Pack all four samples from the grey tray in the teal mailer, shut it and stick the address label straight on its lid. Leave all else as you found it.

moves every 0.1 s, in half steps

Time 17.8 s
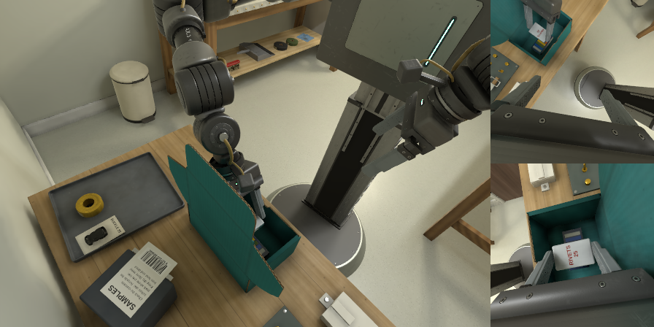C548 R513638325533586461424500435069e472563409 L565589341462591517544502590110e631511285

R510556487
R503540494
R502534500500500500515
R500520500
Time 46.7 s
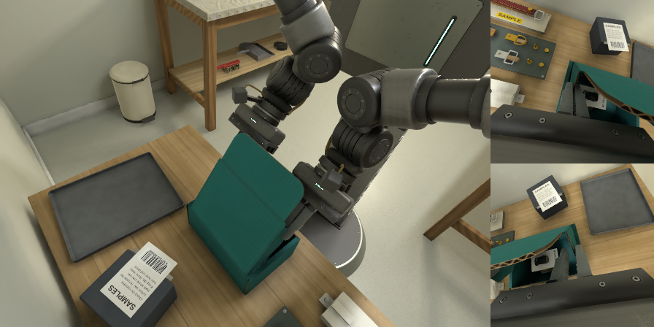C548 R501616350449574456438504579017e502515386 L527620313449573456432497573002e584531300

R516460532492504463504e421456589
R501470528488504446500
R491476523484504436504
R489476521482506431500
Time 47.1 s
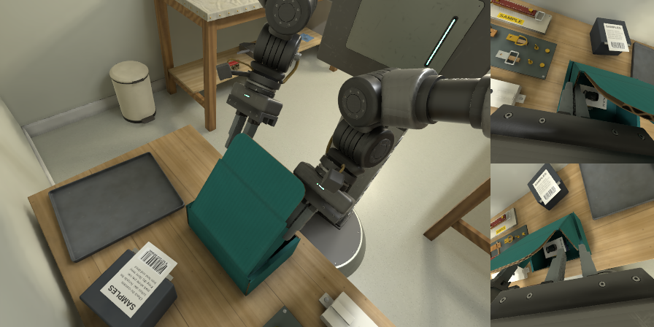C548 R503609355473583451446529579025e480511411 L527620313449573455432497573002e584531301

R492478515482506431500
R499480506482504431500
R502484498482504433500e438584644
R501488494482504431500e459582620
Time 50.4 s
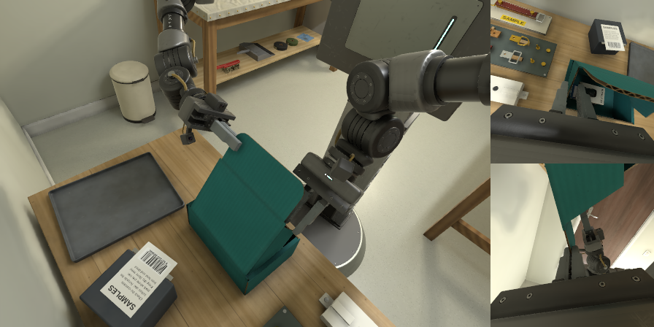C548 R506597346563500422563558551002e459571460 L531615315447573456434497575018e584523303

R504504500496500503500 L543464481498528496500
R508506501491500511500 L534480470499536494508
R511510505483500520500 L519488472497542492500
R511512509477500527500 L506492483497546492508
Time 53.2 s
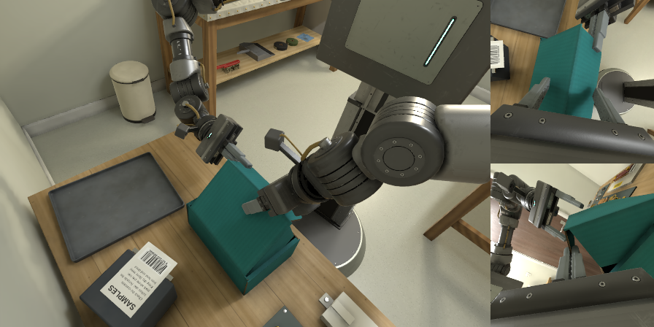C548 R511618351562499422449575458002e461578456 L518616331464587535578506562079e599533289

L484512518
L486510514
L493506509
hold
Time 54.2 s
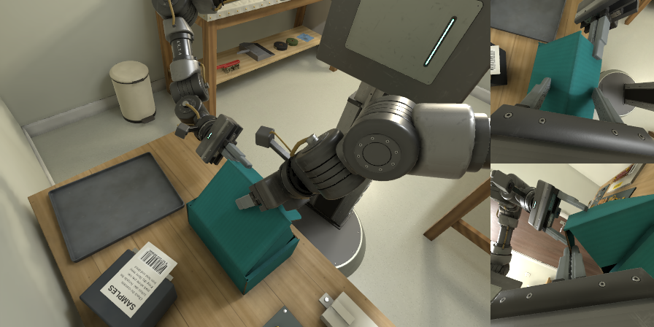C548 R511618351562499422448575458002e461578456 L515618334464586535578507562076e596535291

hold
R502498500500500502510
R500498500500500502508
hold
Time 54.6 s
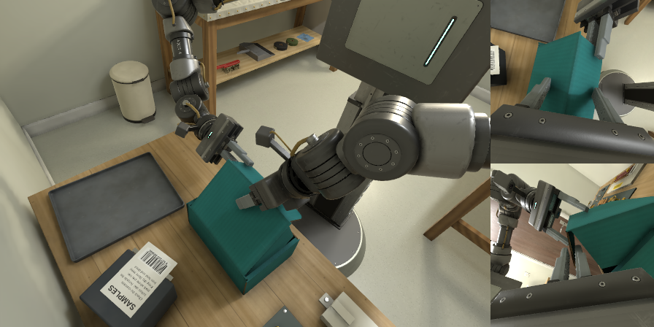C548 R511618351562500422448574458012e460578456 L515618334464586536578507562076e596535291

hold
R495502507
R483502524e496488518
R466502534502498504500
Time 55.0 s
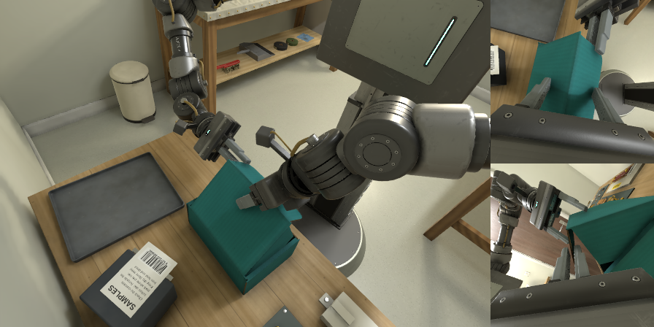C548 R509618354562500422447574458010e460577458 L515618334464586536578506562076e596535291

R454502533503494510500
R446504510507490525500
R444510479511484542500
R443510455514480552503 L498500500
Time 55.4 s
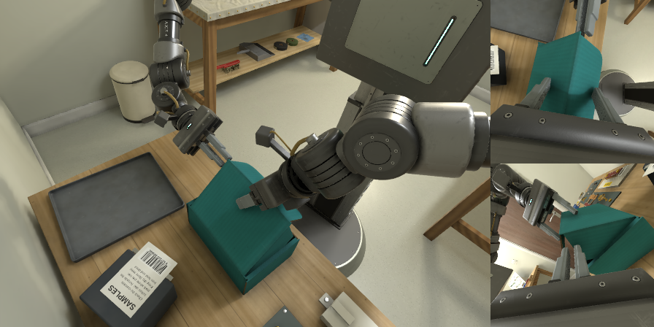C548 R498619354567518428436564457010e458568458 L515618334465587535578506562076e596535291

R442512447517478556503
R438510448517478558497e502418420
R435510450517478560500e508426416
R440512448515480558500e516438413
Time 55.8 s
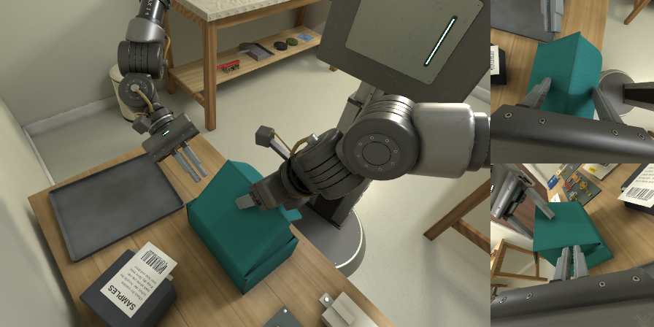C548 R486622344563552442422540452007e458552442 L515617334465587536578506562076e596535291

R447516441515480558500e526442400
R468524434517480556500e538452388
R491532424515480556500e548466381
R516540417514482552493e559482376
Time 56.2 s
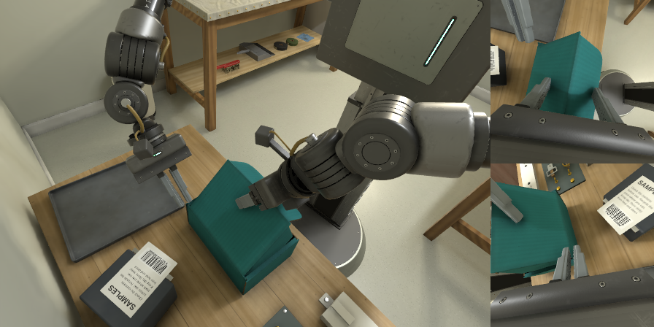C548 R480627330544578456419514443007e465543421 L515618334465586536578506562076e596535291

R536546418513484544500e564502383
R545542431510488533500
R540534450505492523500
R534522470503496512500
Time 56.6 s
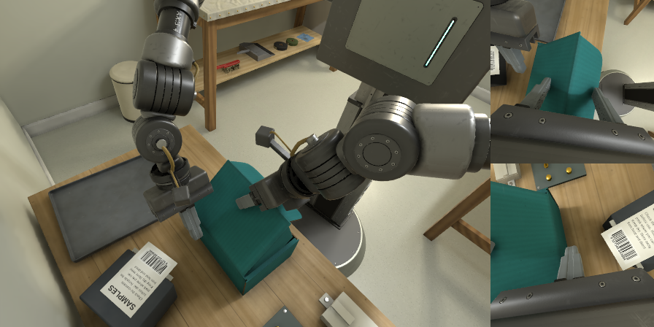C548 R488634317530589464422501438000e477543401 L515618334465586536578506562076e596535291

R530516483501498506500
R529512491
R527508493
R521506494
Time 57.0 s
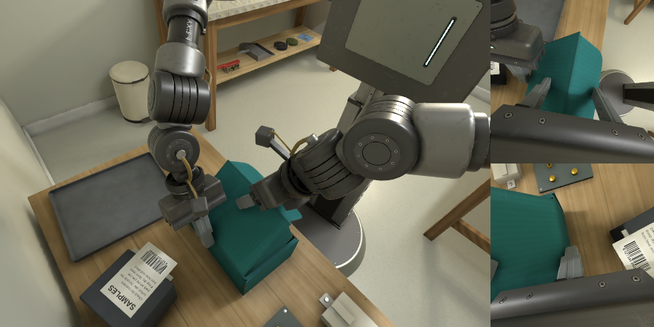C548 R493636315528589465422500437000e480544397 L515618334465587536578506562076e596535291

hold
hold
hold
L494504497493498509493
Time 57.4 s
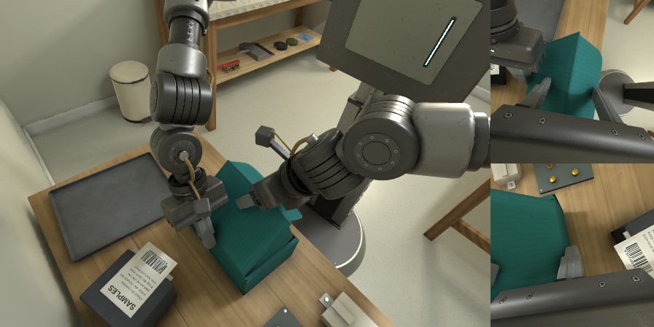C548 R494636315528589465422500437000e480544397 L515618334464587535578507562076e596535291

L490508497483498520484
L489510495479498528500
L489512493476500531495
L493516495476500529497
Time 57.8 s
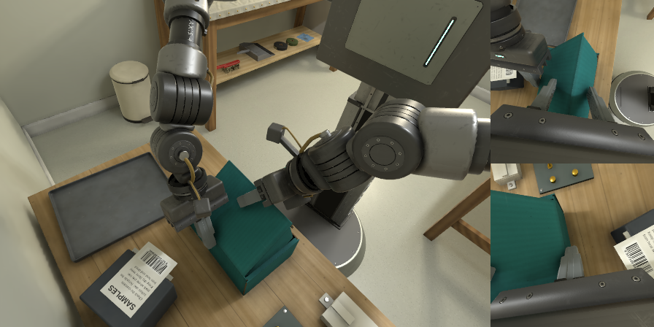C548 R494636315528589465422500437000e480544397 L513619333448582523574530560056e598536289

L498520500477500527500
L503524504479500526500
L507526505481500526500
L509528505483500522500
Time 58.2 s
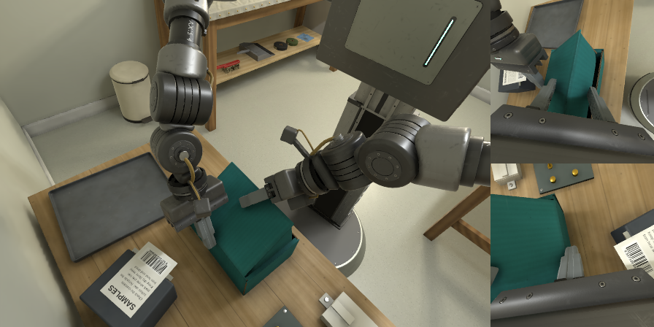C548 R494636315528589465422500437000e480544397 L514624334434574512567551554058e600542287

L509528505486498516505
L509524507500500500500e496510502
L511516509514500482500e493486505
L511510507522500470500e487478509
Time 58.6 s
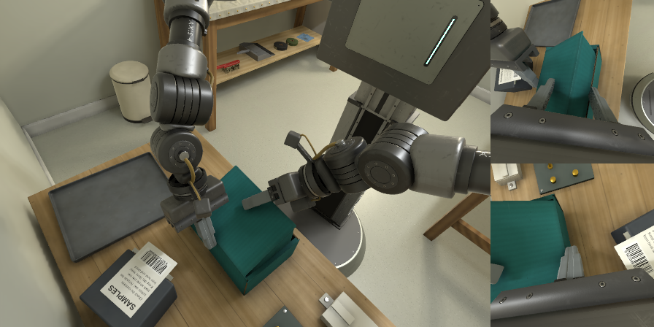C548 R494636315528589465422500437000e480544397 L516627335436576513568548555063e600545287

L511512509524500467500e487484509
L509510507526500467500e485486510
L507508507528500467503
L505508505526500467500
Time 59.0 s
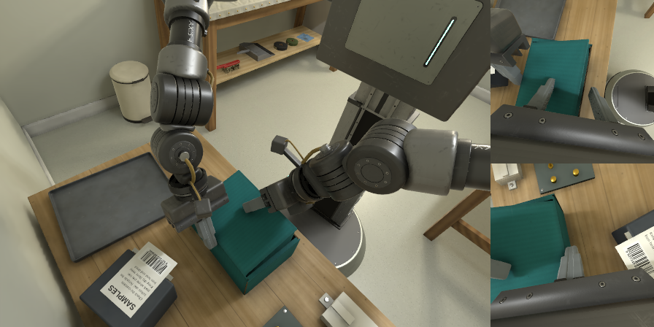C548 R494636315528589465422500437000e480544397 L518629337454584528576521562063e598542288

L504508502524500469500
L502514502521500474500
L502518502516500482500
L502520502507500489500
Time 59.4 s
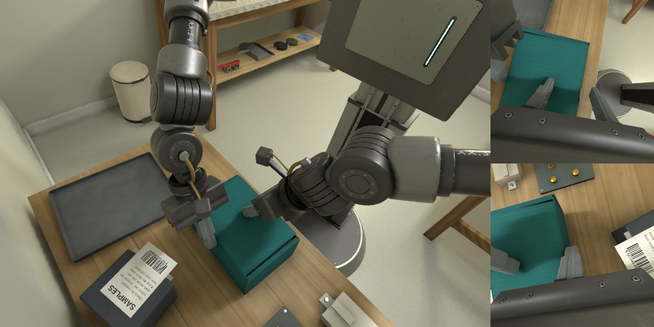C548 R494636315528589465422500437000e480544397 L518631337467586539578501563066e595544290

L502520500
L500514500500500498500
L500508500
hold
hold
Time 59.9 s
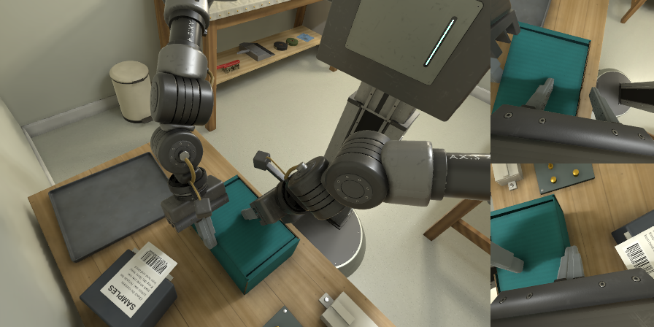C548 R494636315528589465422500437000e480544397 L518633337468587539578500563066e594545291

R491482495500502498500 L500486500
R483468490500506496510 L498468496500500500484
R477466491504518484508 L493452477
R478480499510530471511 L489448454500500500461
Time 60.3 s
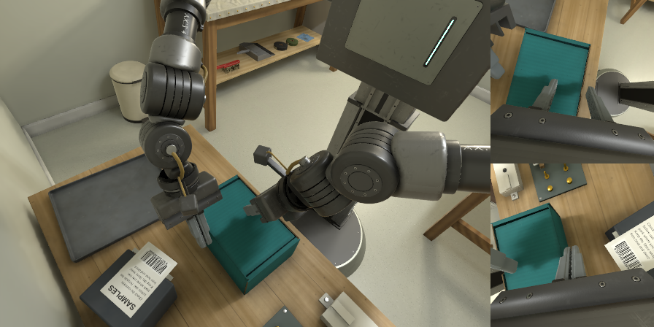C548 R491631313532588464418507444009e480543397 L517626334468587539578500563046e595542290

R477490503513540461500 L482446429
R477496503513542459511 L478448417500500500470
R477496503511542459500 L476452415
R477494503511542461505 L481456425500500500487
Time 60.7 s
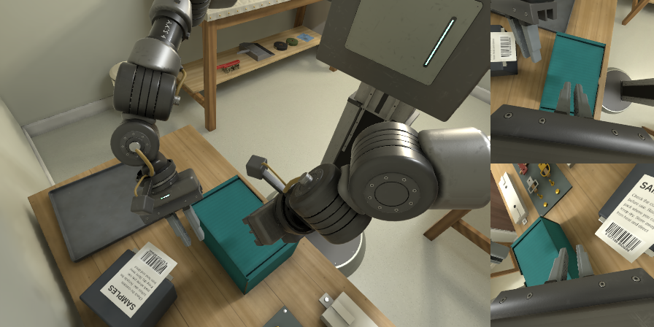C548 R486630314545580460411535471022e476550401 L513616318468586539578500563001e597535290

R479494504511542461500 L487468444
R477494503513542461506 L490476463
R477494503513542461500 L494488481
R476494501511542461505
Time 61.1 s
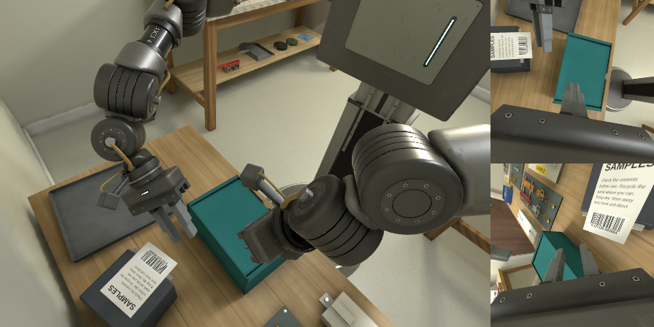C548 R482628315552570452420560501033e473557405 L511612311468587539578500563000e596533291

R478496501511540461500
R475494503511540461506
R476494501513542461500
R474494501513542461505
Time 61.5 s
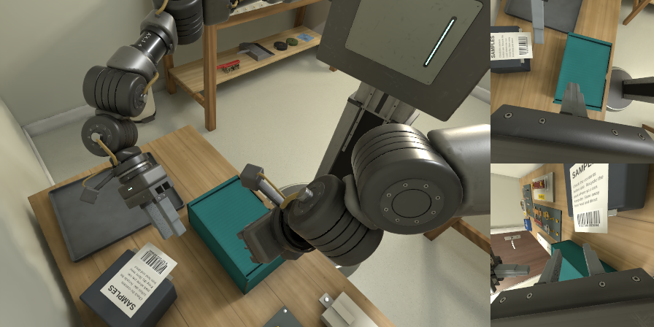C548 R477627315555560441444578527044e471564411 L511612311468587539578500563000e596532291

R476494501511542461500
R473494503511542461506
R473494503511540461500
R472494501511540461505
